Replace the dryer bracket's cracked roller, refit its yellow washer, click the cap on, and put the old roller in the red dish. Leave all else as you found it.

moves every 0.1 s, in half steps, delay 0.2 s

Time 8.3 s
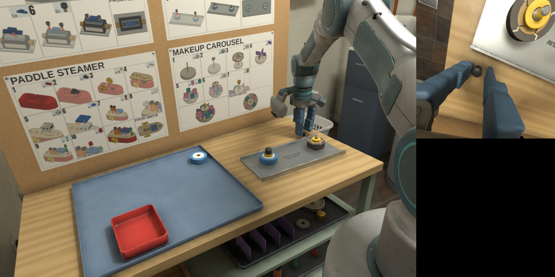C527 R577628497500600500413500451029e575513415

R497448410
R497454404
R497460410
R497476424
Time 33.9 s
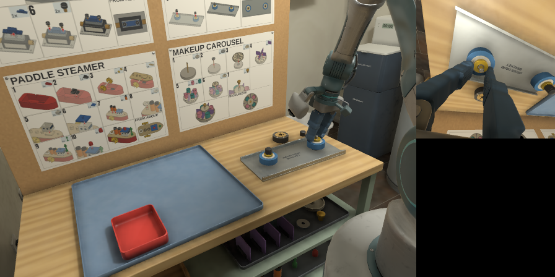C527 R579622474478597509414485452030e584492401

hold
hold
R498484496
R496470496
R496456504
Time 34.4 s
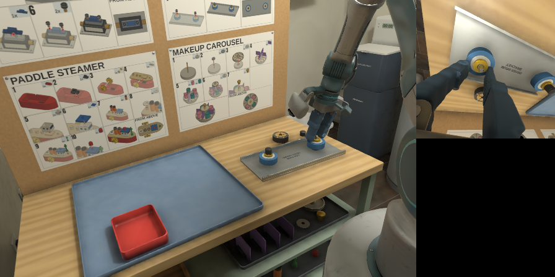C527 R578622473478597509414485452032e584491401

R496454516500500498500
R498476540496500490500
R495504560492498482500
R493526576490498478500
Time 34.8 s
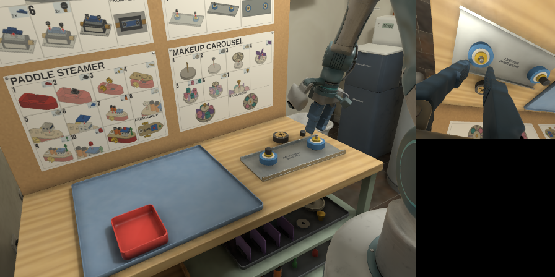C527 R578615475478597510414486452032e583488398

R495532580492500478500
R497532566494500480500
R497528548496498484500
R498524526
